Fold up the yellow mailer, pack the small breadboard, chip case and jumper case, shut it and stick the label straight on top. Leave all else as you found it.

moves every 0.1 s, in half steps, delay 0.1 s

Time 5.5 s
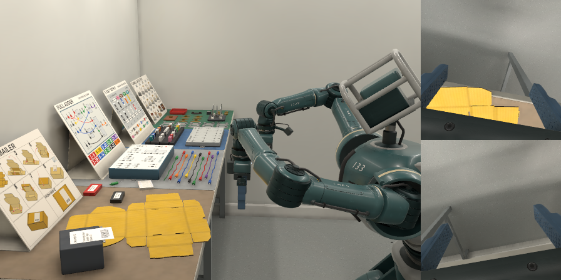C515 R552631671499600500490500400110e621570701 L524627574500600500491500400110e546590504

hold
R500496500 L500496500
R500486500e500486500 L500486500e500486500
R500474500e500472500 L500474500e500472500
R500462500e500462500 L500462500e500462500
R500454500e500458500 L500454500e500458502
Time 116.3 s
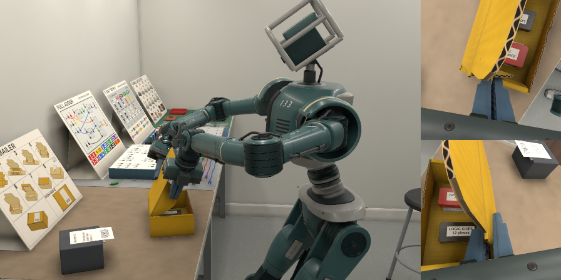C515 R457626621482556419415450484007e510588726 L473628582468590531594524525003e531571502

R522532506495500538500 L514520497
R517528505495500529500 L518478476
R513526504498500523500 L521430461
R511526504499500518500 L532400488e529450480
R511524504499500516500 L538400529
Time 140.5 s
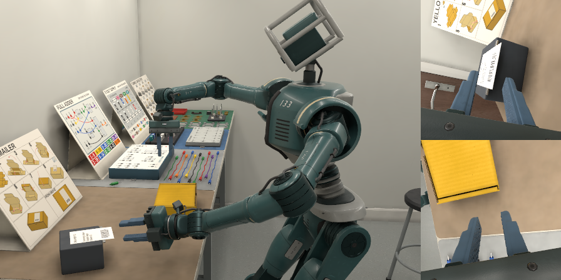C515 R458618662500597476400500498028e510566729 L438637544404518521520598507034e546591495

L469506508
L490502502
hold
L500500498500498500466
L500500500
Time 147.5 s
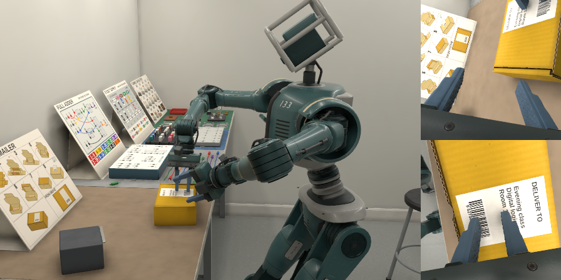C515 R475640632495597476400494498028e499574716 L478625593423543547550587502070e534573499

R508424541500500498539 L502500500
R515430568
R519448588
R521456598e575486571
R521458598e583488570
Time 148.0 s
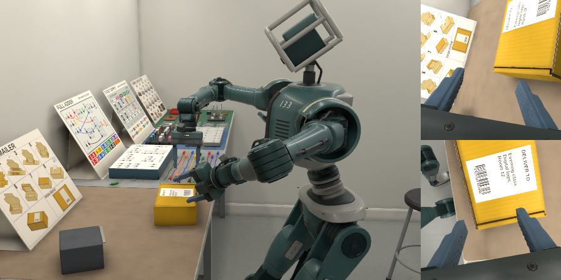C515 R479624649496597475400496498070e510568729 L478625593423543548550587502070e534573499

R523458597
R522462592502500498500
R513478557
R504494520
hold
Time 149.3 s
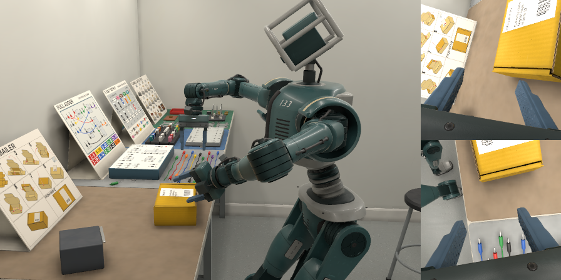C515 R484615670497597476400497498070e530567743 L478625593423543547550587502070e534573499

done
